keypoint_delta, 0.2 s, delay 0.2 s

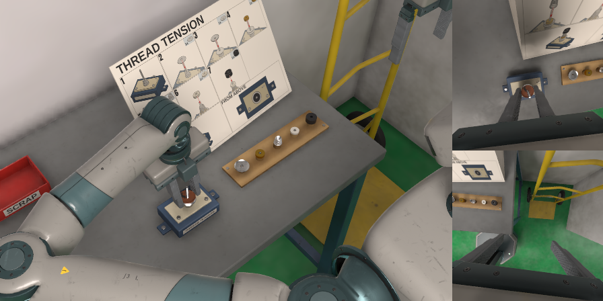R 421 857 963, 0 100 0, 81 0 59, 128. L -73 1027 684, 9 99 7, 77 -12 63, 34. Base. Camera 1097, 1 79 62, 100 -1 0

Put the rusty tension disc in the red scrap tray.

R500500499501499501501499501 L499455500493502494508499507 B500500500
